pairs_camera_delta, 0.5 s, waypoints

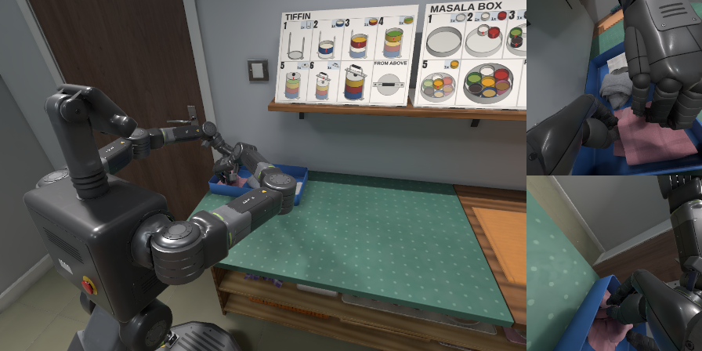R -166 21 1197, 3 58 81, -97 -17 16, 0, tips 13 37 125, 21 49 125, 4 53 126, -13 47 122, -27 49 109. L -136 -16 1282, 5 89 44, -99 1 11, 0, tips 14 -39 125, 21 -51 126, 5 -48 126, -12 -47 122, -28 -49 109. Base. Camera 1509, -7 -83 -55

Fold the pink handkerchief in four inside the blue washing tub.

R: position x=+0 y=+0 z=+0 thumb thumb_x=+4 thumb_y=+23 thumb_z=-8 index index_x=-1 index_y=-10 index_z=-4 middle middle_x=+1 middle_y=-8 middle_z=-4 ring ring_x=+0 ring_y=+0 ring_z=+0 little little_x=+0 little_y=+0 little_z=+0 | L: position x=+0 y=+0 z=+0 grip=+50 thumb thumb_x=+1 thumb_y=+28 thumb_z=+0 index index_x=+0 index_y=-27 index_z=+0 middle middle_x=-1 middle_y=-29 middle_z=+0 ring ring_x=-1 ring_y=-31 ring_z=+0 little little_x=+0 little_y=-34 little_z=+0 | base forward=+0 left=+0 turn_left=+0.0
